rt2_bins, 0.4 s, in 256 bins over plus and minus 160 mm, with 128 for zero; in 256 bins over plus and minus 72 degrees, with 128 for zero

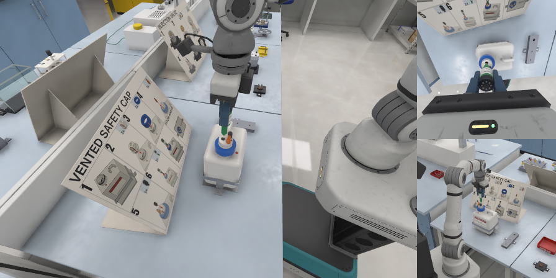R 462 259 281, 0 0 -100, 22 -98 0, 28. Base. Camera 344 571 582, 30 -58 -76, -89 -46 0

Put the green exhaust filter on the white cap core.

0 128 128 116 128 128 128 254 128 128 128
